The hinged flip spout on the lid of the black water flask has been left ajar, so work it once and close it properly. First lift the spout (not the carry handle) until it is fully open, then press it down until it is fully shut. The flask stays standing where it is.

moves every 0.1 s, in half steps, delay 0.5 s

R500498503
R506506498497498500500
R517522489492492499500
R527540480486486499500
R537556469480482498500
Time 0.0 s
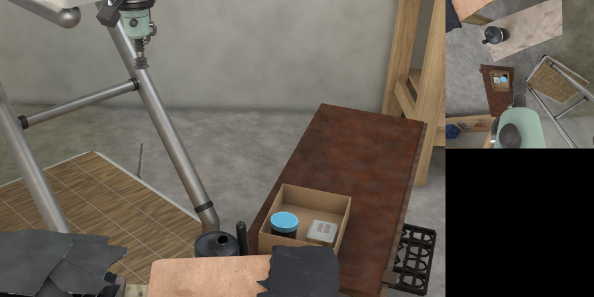C530 R468609499507599492400508506040e459472539

R543568464475480498500
R546576464473478499500
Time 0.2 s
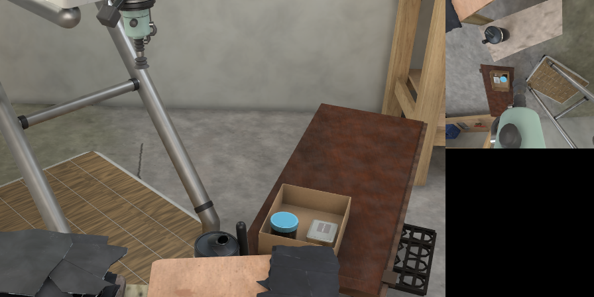C530 R468609498508599491400508506040e459472539

R546582464472476498500e608604482
R543584464472474498500
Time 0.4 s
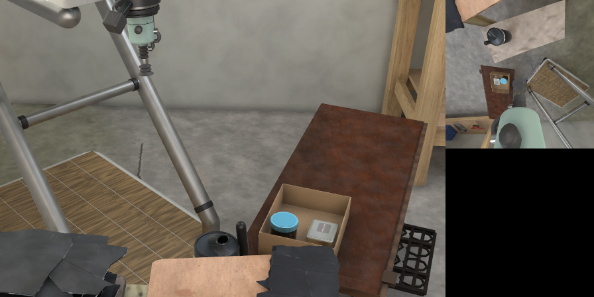C530 R471614496509599487400509500040e467476536

R541586465472474498500
R542588467472476498500
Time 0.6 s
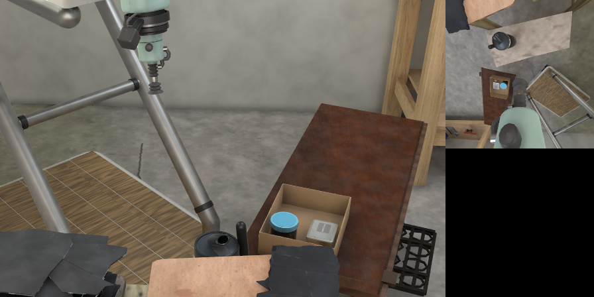C530 R476622492511597479401509491040e479484534

R538582470472478498500
R532574473475480498500e546608498
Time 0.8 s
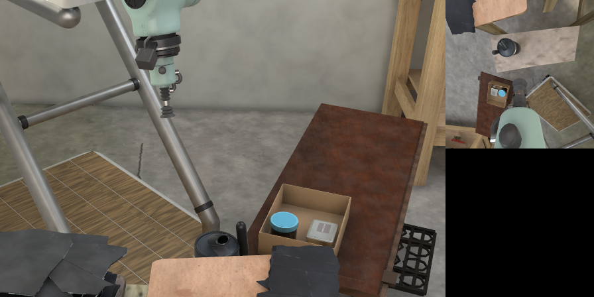C530 R481631487514594470402509482040e491496532

R524560479480484498500e527586498
R517544486486488499500e526572506
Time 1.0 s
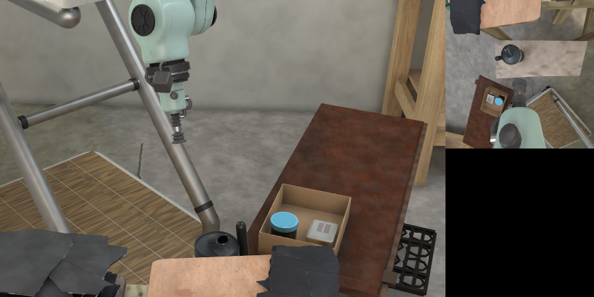C530 R486640483518591462405507471040e501508530

R511530491490492498500e529556515
R509518495493496498500e521540516
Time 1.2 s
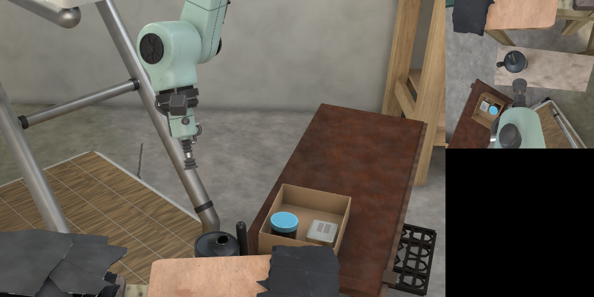C530 R490650480522587455407504462040e508522531

R504506499497498500500e513522510
hold
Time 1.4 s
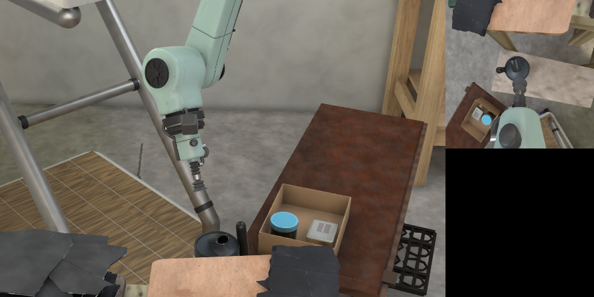C530 R493657477526583450410502456040e511531530

R498498501
hold
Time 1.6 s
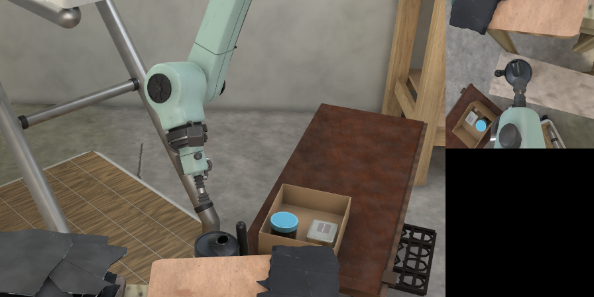C530 R495661476528581448412501453040e514538532

hold
hold
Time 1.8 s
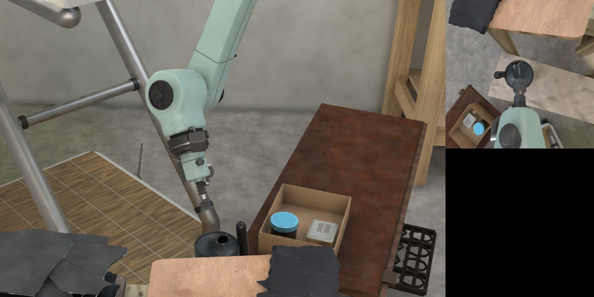C530 R495662476529580448412500452040e516540533

hold
hold
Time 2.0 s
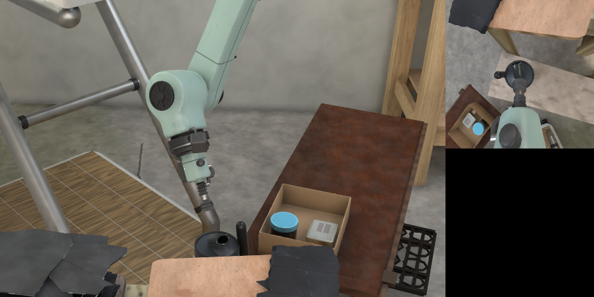C530 R495662476529580448412500452040e516540533

R498494501
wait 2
R501500502500500500460
R506504498
R509510495
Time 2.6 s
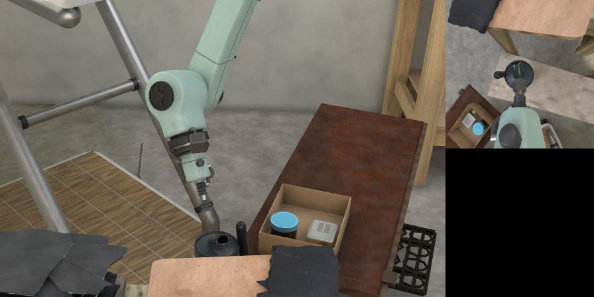C530 R495662476529580448412500452040e516540533

R512516492501500502500
R512520490
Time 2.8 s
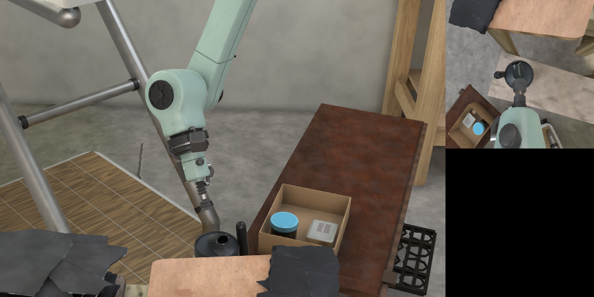C530 R495661476529580448412500452040e516540533

R511520488501500502500
R508518488
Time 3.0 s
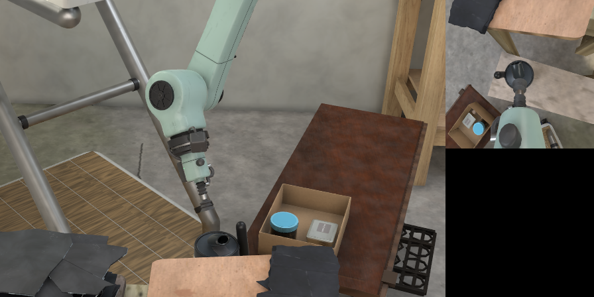C530 R496662475529580448412500452040e516541533

R505514490501500502500
R503510495
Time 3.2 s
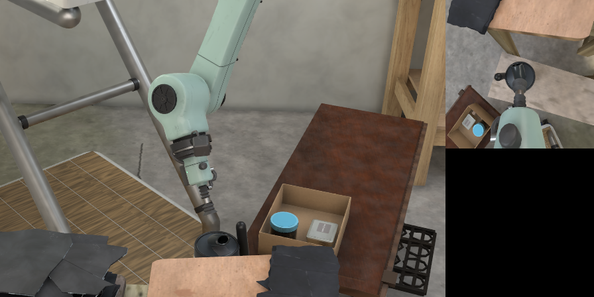C530 R497664474528581448412500452000e516542533

R503508497
R503506497
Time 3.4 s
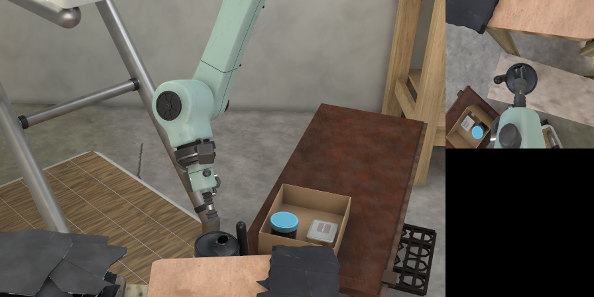C530 R498666473528581448412500452000e516545533

hold
hold
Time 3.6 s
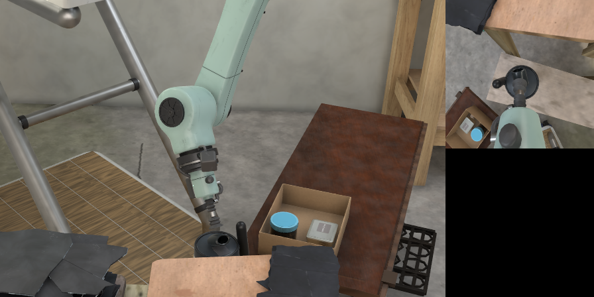C530 R499668472528581449412500452000e516546533

R498498501
hold
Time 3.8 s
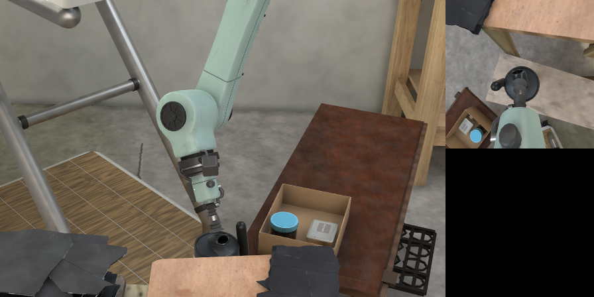C530 R499669471527582449412499452000e516547533

R498498501499500498500
R498498501495500497500
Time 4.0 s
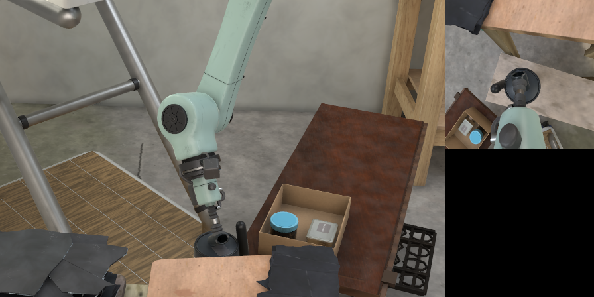C530 R500670471527581449412499452000e516548533

R497498503488500492500
R498498504480500488500
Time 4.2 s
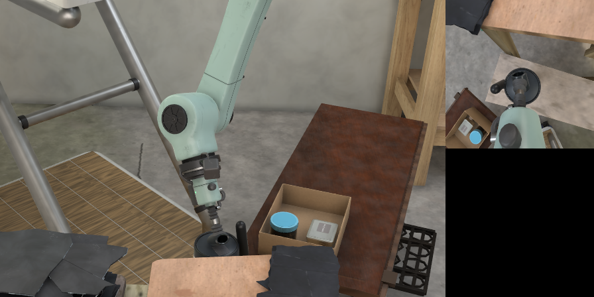C530 R500670471527582449412499452000e516548533

R498498504473502486500
R497498505470502483500e524560532
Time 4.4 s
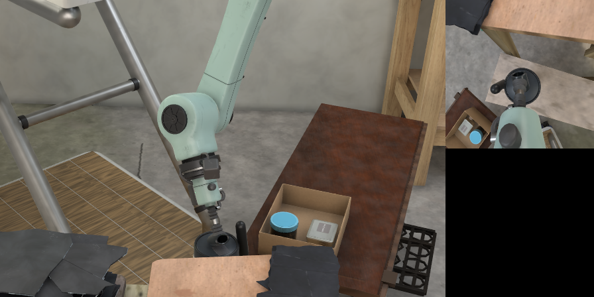C530 R500670471528581449412500452000e516548533

R497498505467500483500e521570534
R498500504467498483500e511566525
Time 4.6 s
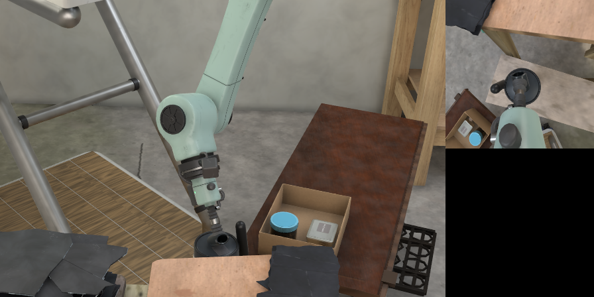C530 R500670471529579447412500452000e516549533

R498500504466500482500e499560514
R498500504466500482500
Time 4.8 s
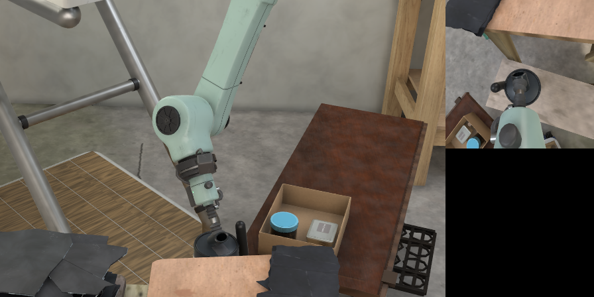C530 R499670471533571438412500452000e519555536

R497500505466500482500
R497500505467500483500
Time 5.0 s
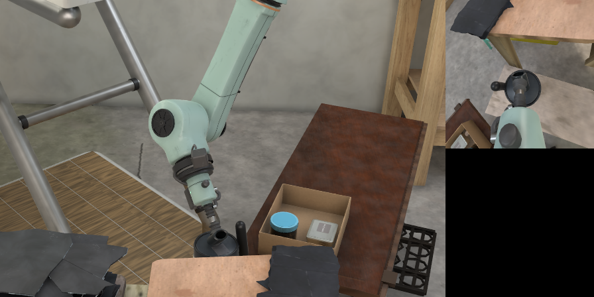C530 R499670472538560430412500453000e521562540

R497500505467500483500
R497500505466500482500
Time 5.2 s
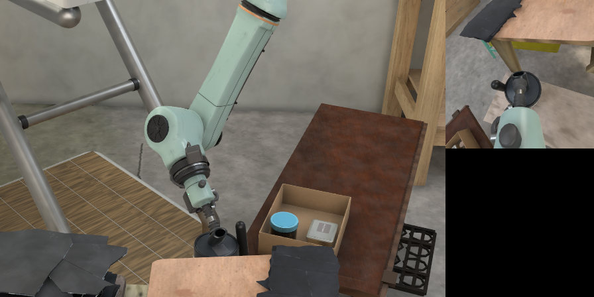C530 R499670472541552425412500452000e521566541

R497500505469500482500e475552498
R498500504471500485500e475544495
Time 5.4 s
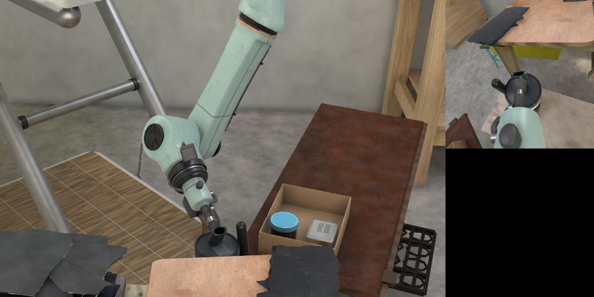C530 R499670473544535417412500453000e520575542

R498498501476500487500
R498496501482500489500
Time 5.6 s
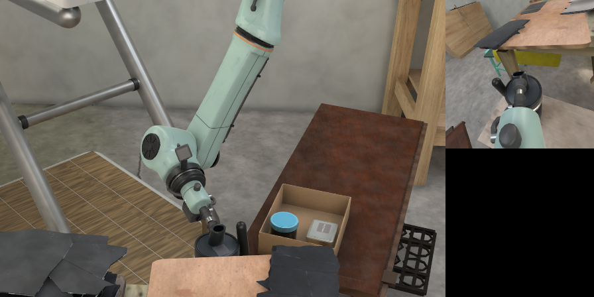C530 R498670473546521414412499453000e519581543

R500496503486498493500
hold
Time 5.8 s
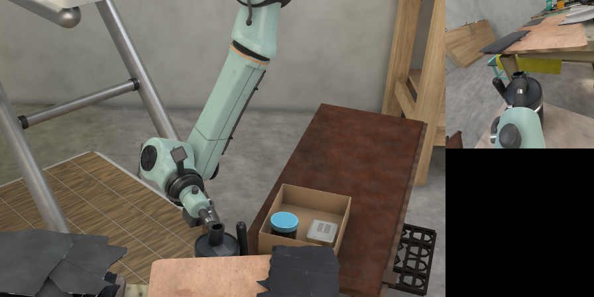C530 R498670474547507412412500453000e516587543

hold
R500498500499500498500
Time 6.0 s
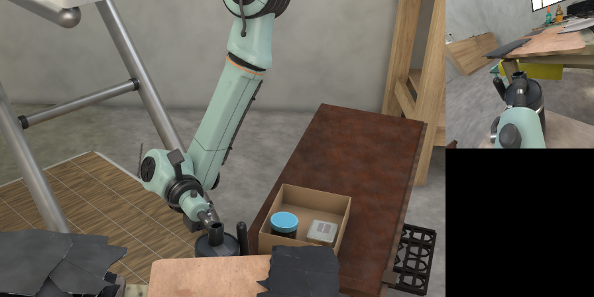C530 R498670474547499412412500453000e515590543

hold
R498498501500500500500
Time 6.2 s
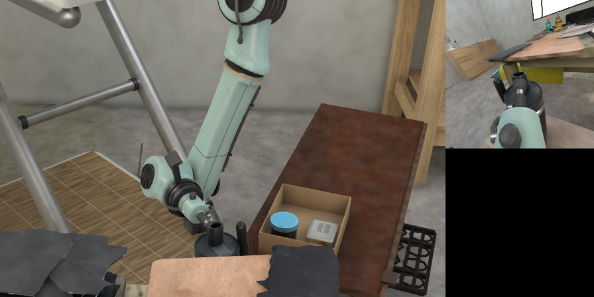C530 R498670474547491412412500452000e513594543

R498500501505500503500
R500500500511500507500
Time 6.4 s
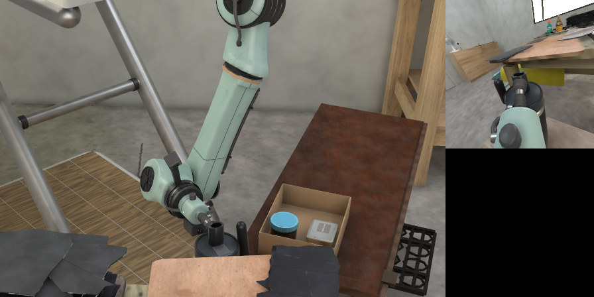C530 R498670474548490413412500452000e512594543

R500500500519500510500
R500500500524500513500
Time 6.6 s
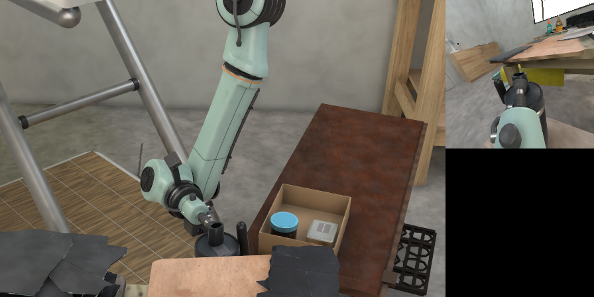C530 R498670474547490413412500452000e512594543

R500498500529500515500
R502498499533500517500
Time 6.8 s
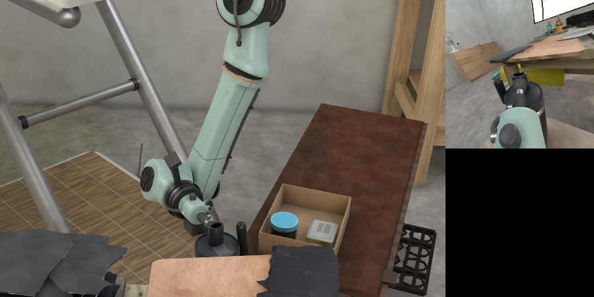C530 R498670474548491413412500452000e512594543

R500496497533500517500
R500496497531500515500e515444493
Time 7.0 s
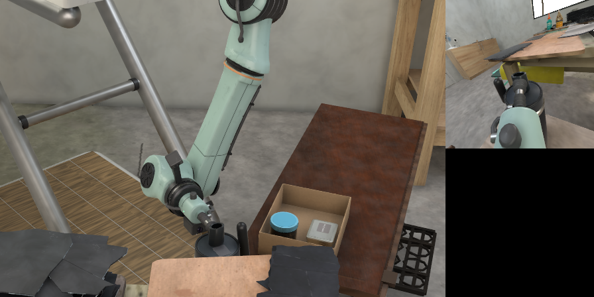C530 R498670474548499412412500452000e514590543

R500496497530500517500e511442491
R500496497531500518500
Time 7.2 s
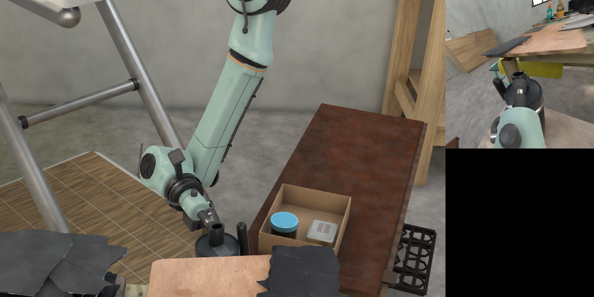C530 R498670473547512413412500452000e517586543

R500496497533500517500
R502496499531502515500
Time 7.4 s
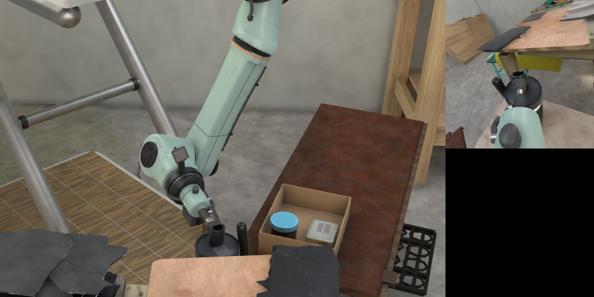C530 R498670473546526415412500452000e519580543

R503496497530500517500
R503496497531500518500
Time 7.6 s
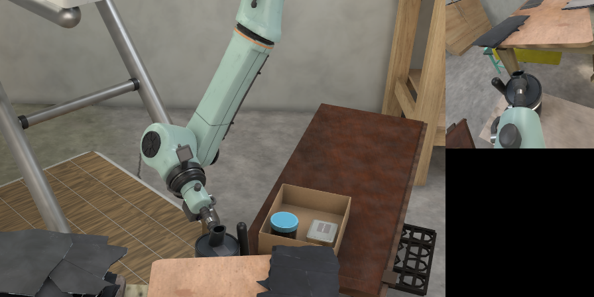C530 R499670473544539419412500452000e520574542

R500496497533500517500
R500498497531500515500e482444473
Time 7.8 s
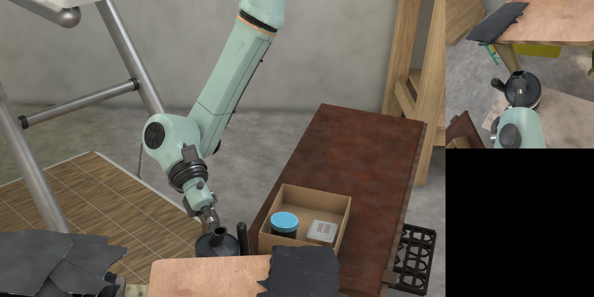C530 R499670472542549423412500452000e521571541

R500498497531500515500e477444470
R502498499533500517500e470446468
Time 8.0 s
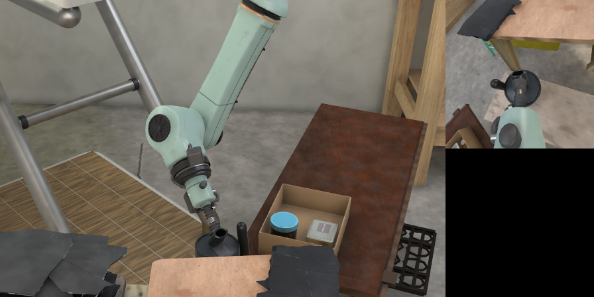C530 R499670472537563431412500452000e522562540

R502498499533500517500e462446461
R502500499533500517500e451448455
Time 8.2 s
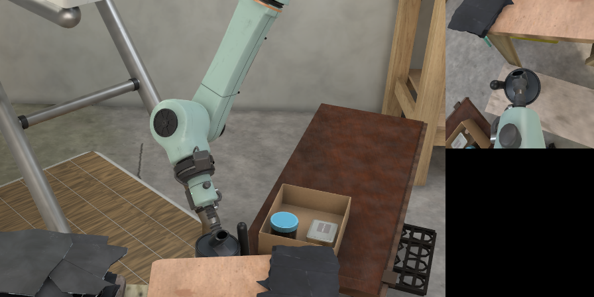C530 R500670471534571438412500452000e522560540

R500500500533500517500e435450445
R500502500533500517500e413454435
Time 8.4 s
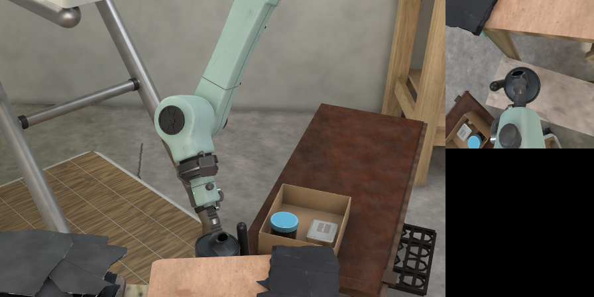C530 R500670471529579447412500452000e520554537

R500504500531500515500e383464421
R500506500531500515500
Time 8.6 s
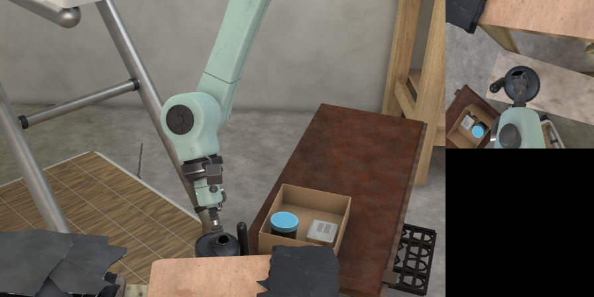C530 R500671471523587457412500452000e517548533

R499506498531500518500
R497504497530500517500
